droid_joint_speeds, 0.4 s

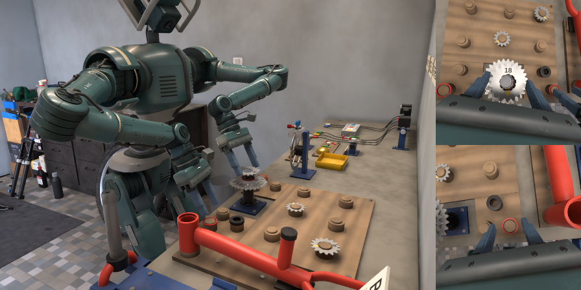R joints 80 60 -116 137 -148 68 88, 355 -199 73, 44 5 -90, 10 -99 -1, 54. L joints 85 13 -106 120 -133 83 103, 382 -20 126, 49 -9 -86, -18 -98 0, 75. Torso joints 437. Base. Camera 777 -834 469, -50 82 -28, 86 51 -3

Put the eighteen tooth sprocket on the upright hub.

[-0.14, -0.07, -0.03, -0.12, -0.15, -0.05, 0.04, 0.51, -0.03, 0.01, -0.02, -0.02, -0.04, -0.01, 0.01, 0.37, 0.000, 0.000, 0.000, 0.000]
